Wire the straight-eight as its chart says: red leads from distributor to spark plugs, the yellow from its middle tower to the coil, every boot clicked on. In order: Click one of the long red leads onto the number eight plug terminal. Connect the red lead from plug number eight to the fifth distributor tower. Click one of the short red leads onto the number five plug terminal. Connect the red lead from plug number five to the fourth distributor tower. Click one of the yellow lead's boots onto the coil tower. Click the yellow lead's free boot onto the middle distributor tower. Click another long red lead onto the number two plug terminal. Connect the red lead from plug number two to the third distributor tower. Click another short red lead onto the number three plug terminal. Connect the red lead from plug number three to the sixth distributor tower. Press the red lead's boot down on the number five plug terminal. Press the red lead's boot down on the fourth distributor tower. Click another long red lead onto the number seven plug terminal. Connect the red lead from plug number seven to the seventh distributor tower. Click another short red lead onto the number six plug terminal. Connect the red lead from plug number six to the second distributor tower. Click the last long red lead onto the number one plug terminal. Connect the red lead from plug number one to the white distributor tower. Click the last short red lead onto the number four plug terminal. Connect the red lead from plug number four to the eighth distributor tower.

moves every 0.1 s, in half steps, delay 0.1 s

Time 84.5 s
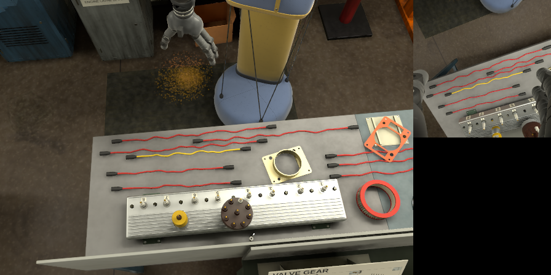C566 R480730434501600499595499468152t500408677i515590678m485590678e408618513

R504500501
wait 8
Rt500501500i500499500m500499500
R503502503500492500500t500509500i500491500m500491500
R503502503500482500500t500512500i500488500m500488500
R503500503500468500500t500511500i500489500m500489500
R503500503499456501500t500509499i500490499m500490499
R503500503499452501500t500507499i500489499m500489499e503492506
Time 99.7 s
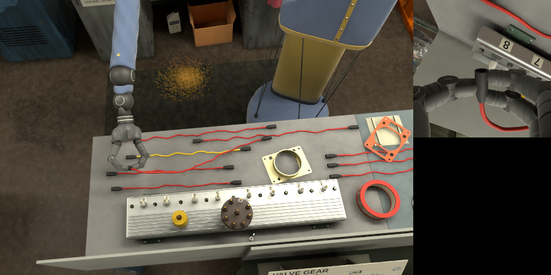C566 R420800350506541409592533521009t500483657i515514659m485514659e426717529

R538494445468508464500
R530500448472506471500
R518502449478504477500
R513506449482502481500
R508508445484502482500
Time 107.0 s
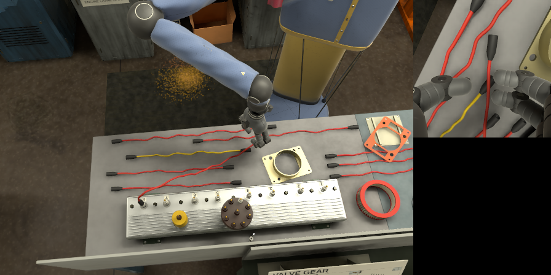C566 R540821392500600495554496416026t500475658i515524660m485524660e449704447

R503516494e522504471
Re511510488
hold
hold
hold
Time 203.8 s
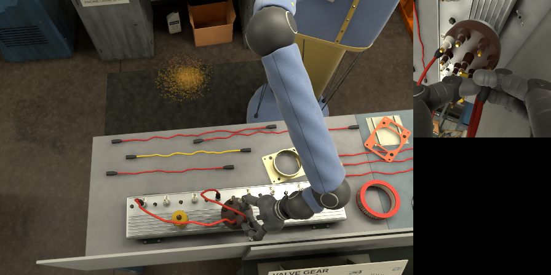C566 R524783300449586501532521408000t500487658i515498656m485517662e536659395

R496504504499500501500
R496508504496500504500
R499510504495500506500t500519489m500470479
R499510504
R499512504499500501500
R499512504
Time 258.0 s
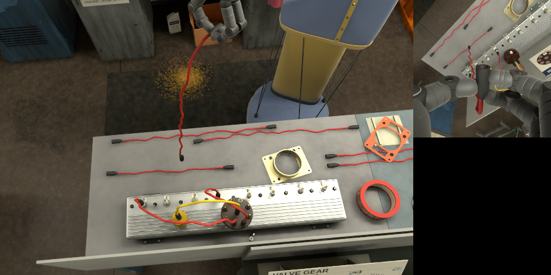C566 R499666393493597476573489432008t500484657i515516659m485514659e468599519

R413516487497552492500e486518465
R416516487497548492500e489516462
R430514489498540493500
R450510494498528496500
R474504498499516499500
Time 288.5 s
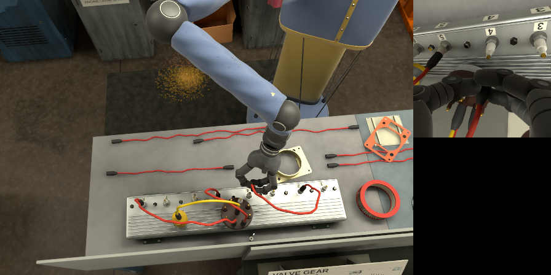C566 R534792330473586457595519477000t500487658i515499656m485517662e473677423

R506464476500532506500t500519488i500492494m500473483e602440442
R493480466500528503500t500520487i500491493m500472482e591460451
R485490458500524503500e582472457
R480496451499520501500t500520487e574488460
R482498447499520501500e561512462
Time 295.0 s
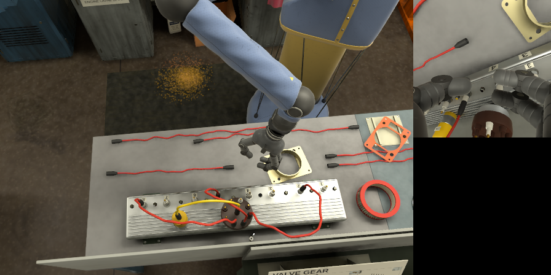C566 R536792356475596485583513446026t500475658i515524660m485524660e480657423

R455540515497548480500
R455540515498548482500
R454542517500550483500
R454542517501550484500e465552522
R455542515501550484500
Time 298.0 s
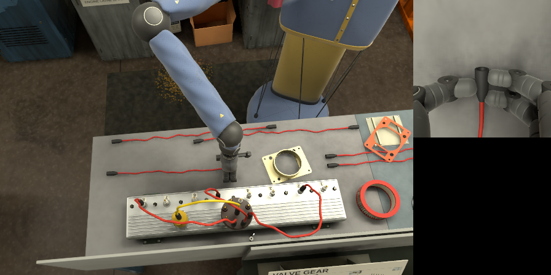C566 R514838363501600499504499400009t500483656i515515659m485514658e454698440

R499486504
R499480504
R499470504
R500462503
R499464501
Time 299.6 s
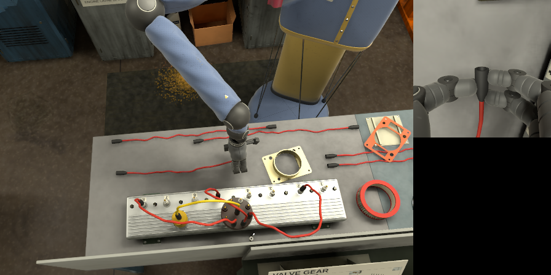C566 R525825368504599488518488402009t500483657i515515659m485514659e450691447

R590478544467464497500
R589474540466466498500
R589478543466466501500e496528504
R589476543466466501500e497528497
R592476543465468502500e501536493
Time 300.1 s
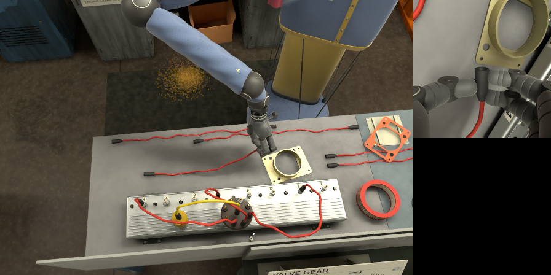C566 R550818378513591461548460422009t500483657i515515659m485514659e446695452

R589476543465470505500
R586476540463470507500
R577478532462472508500
R550482514465476508500
R523484499471480508500e473582560
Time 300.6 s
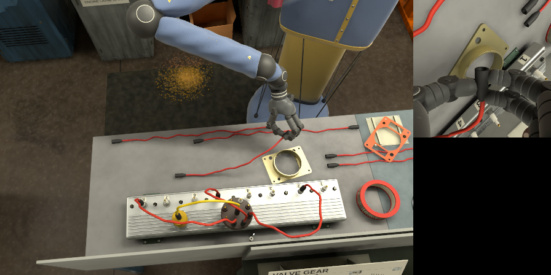C566 R574810388521576438570444456009t500483657i515515659m485514659e447708451

R505484489473482508500e471576572
R489486473472484506500e467576587
R472488460471484508500
R462484450469484509500
R452484438464484512500
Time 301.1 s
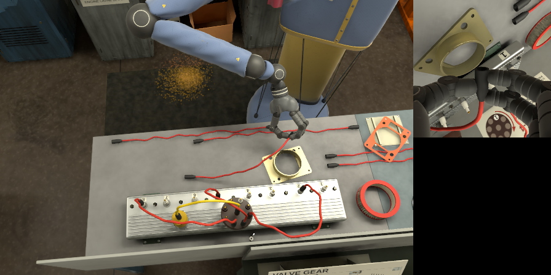C566 R575806382526561425581444482009t500483657i515515659m485514659e440727470

R441482428458484515500e488540560
R436482423457484517500e493528543
R436482423457484520500e498524528
R436482423455488521500e502522513
R441482422455490521500e507522496
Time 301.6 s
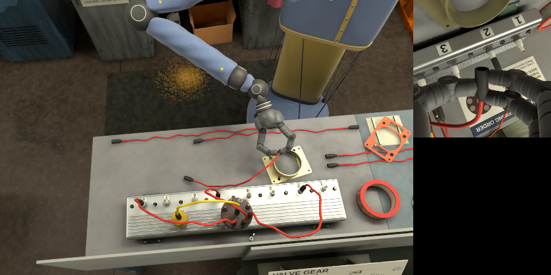C566 R561800362531538413589457513009t500483657i515515659m485514659e436735485

R456486428461492518500e515526478
R474494437466496515500e519530466
R491500442472498512500
R503504448478498512500
R510506449479498510500
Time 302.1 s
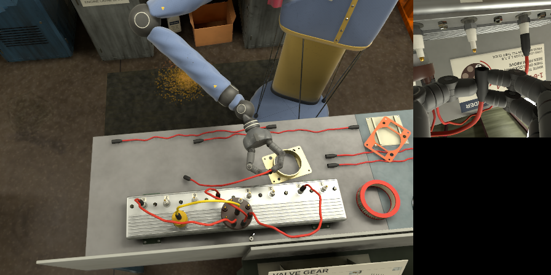C566 R552797343533514407593480530009t500483657i515515659m485514659e439741481

R517510450480500509500
R516508457483502509500e535532445
R510506469487500507500
R505502486
hold
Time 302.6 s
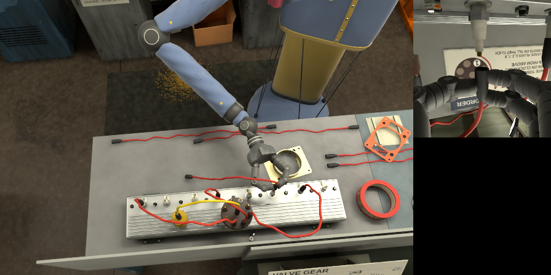C566 R555799330533502406594493533009t500483657i515515659m485514659e446749470

R499498504
hold
hold
hold
R499510501499500501500
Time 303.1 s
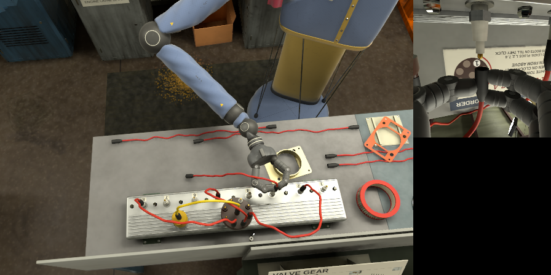C566 R555799329533502406594494533009t500483657i515515659m485514659e446750469

R496518502499500504500
R496520502
R497518503
R499520504
R499520504
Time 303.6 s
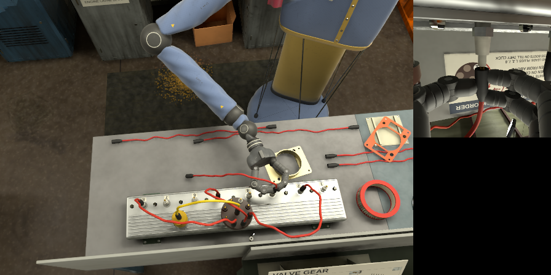C566 R555803329533502406594496533009t500483657i515515659m485514659e447752469

R499520504e512510484
R497526503
R499524501
R499528504
hold
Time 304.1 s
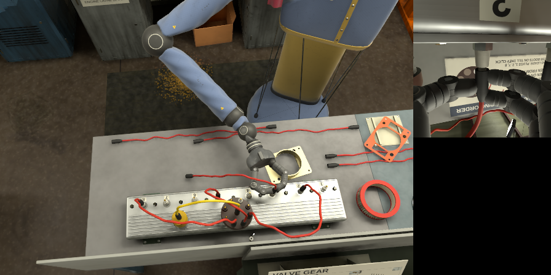C566 R555806329533501406594495533009t500483657i515515659m485514659e448753469

R499518501
hold
hold
hold
R500508503t500519488i500482490m500483491
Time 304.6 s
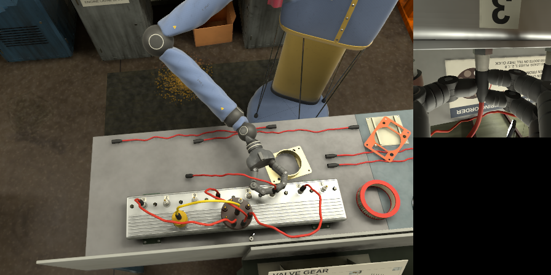C566 R555807329533502406594495533009t500483657i515515659m485514659e449754469

R499498504t500509495i500492495m500494496
R499496501t500497500i500504499m500506500
R499496501t500492502i500509501m500510501
Rt500491503i500509501m500510502
R500496506t500493502i500508501
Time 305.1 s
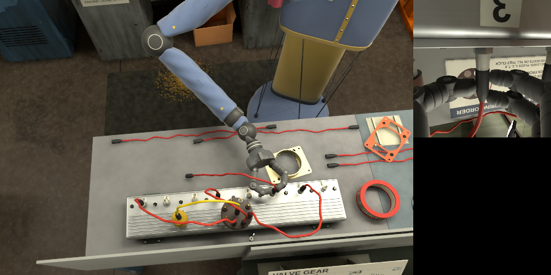C566 R555807329533502406594495533015t500480657i515519659m485518659e448754469

R495496517t500498500i500503500m500503500
R488496530i500499500m500500499
R486494541i500498500m500499500e491494516
R484490551i500499500e486490523
R475484567e478486540
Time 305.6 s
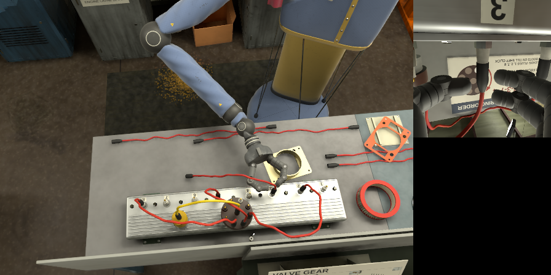C566 R553806335533502406594495533027t500474658i515524660m485524660e446752473

R468482580500500500500e470480555
R464480582505500510500e466466562
R464480573509500520500e465448558
R462484558516498532500e463422548
R462488544522496540500
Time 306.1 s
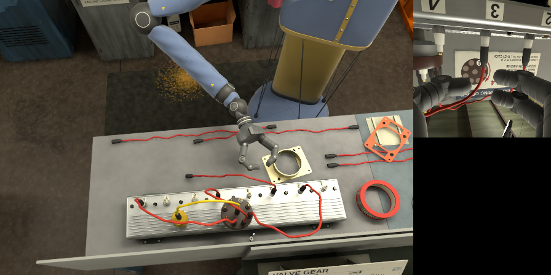C566 R545801355532508406595501532027t500474658i515524660m485524660e436743491

R461486535527494545500
R461488535528492546500
R461488535528490546500
R461488532528488543500e487406502
R460488531529488542500e494404483
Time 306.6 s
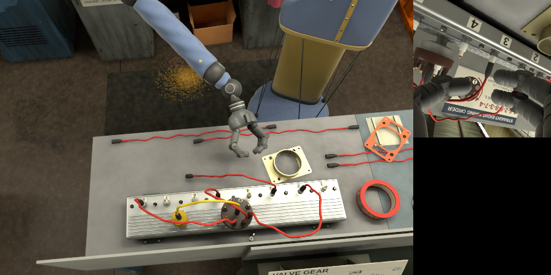C566 R536799364528538412588528539027t500474658i515524660m485524660e428720503

R460490528529486542500
R457492525531484540500
R447498518534482540500
R435506505535480541500
R426516491538478541500e527420402
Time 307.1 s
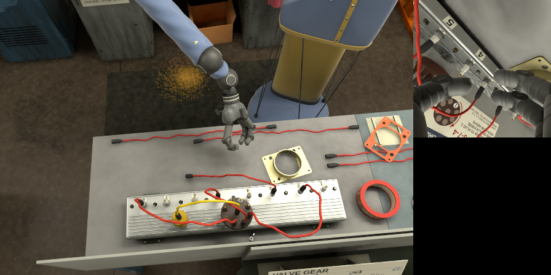C566 R523797373517570431564546562027t500475658i515524660m485524660e428698501

R419524481538478539500e534428392
R414526474538476539500e541438384
R413526473541474536500e545446383
R413528473541472533500e553456377
R416528473540472530500e553480380
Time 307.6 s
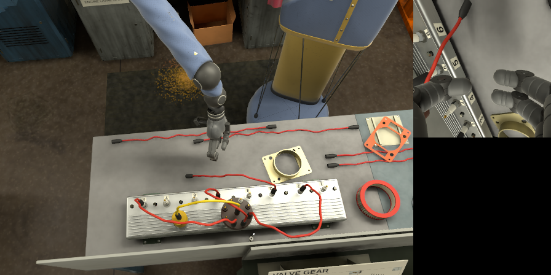C566 R501804368501592461530536588026t500475658i515524660m485524660e435681480

R416528473542472529500e556506377
R427534467536478526500
R445542456523490522500
R465540453513498518500
R481532462505502513500
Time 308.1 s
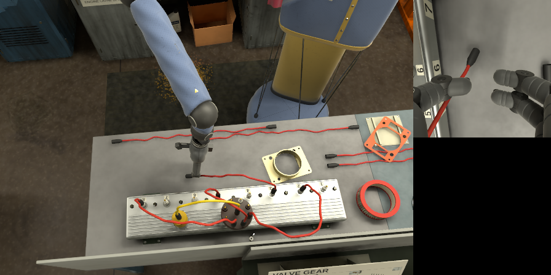C566 R480814360485598491505509599026t500475658i515524660m485524660e447679454

R492520476500504508500
R497510492
hold
hold
hold
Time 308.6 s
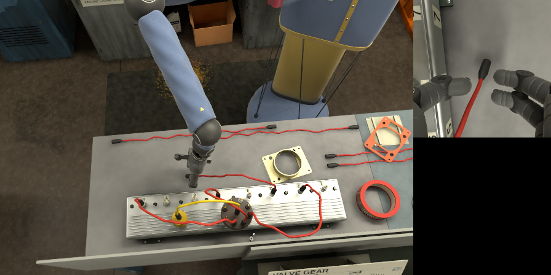C566 R477819354478597494506507600026t500475658i515524660m485524660e452682446

hold
R493510504
R482520508500502500500
R475530509500504500500
R471536511500504500500e501544490
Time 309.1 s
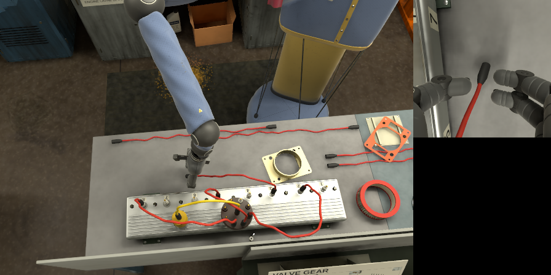C566 R475821354478597495506507600026t500475658i515524660m485524660e452683446

R473538511500504500500e497560494
R479534508500504500500
R493526502
R504518496
R511514494
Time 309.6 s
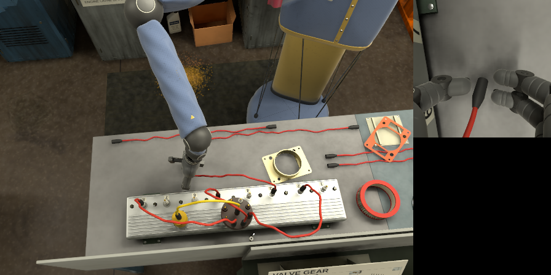C566 R470831355478597496510506599026t500475658i515524660m485524660e450692447

R511510494
R506506497
hold
R500504500500500500500
Rt500499501
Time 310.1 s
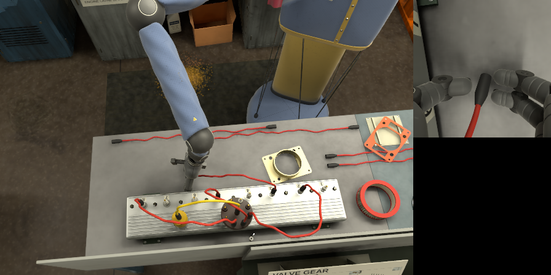C566 R472832354478597495510508599026t500475658i515524660m485524660e450694446

Rt500503501i500496500m500496500
Rt500504500i500495500m500495500
R499502501t500504500i500495500m500495500
Rt500504500i500495500m500495500
Ri500495500m500495500
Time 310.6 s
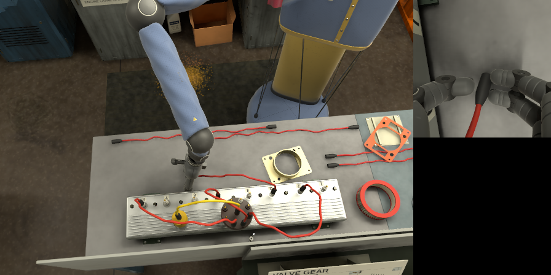C566 R472833354478597494510508599017t500479659i515519660m485519660e450694446

Rt500503500i500495500m500495500
Rt500500499i500495500m500498500
Rt500498500i500495500m500500499
Ri500495500
Ri500495500
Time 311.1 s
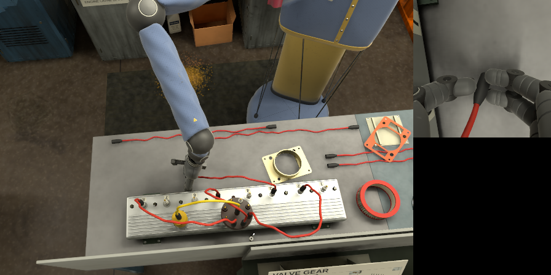C566 R472833354478597495510507599011t500481659i515512660m485516660e451694445

Rt500501500i500500499
Rt500510495i500494496m500492497
Rt500518490i500488493m500486493
Rt500522485i500484490m500481489
Rt500516490i500490494m500482490
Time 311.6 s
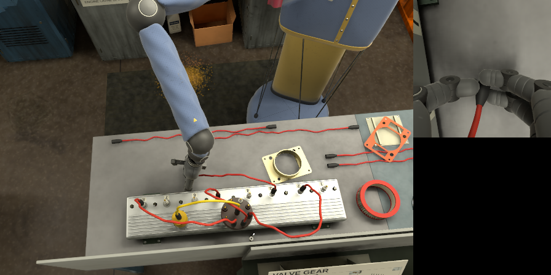C566 R472833354478597495510507599001t500486656i515502655m485516660e451694445

Rt500512494i500496499m500481491
Rt500509497i500500501m500484493
Rt500506498i500502502m500486494
Rm500486493
hold
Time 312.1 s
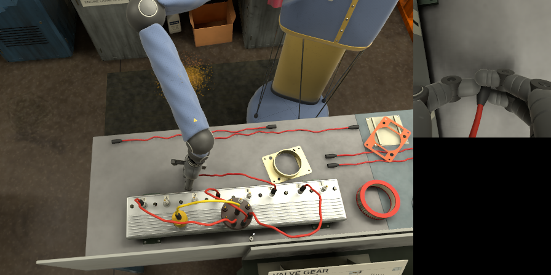C566 R472833354478597495510507599000t500486657i515501656m485517661e451694445

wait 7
R500498503
R500496503
R499490504m500485492
R499486504
R499484501
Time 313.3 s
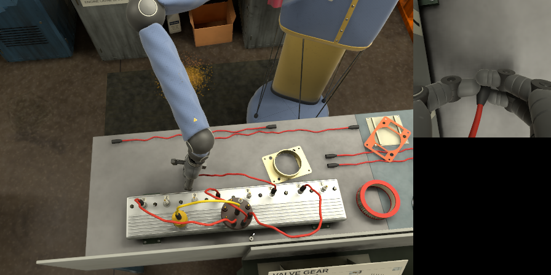C566 R472832354478597495510507599000t500486658i515501656m485517661e451693446

R499482501
R500472503
R500466503
R499470504
R497478503
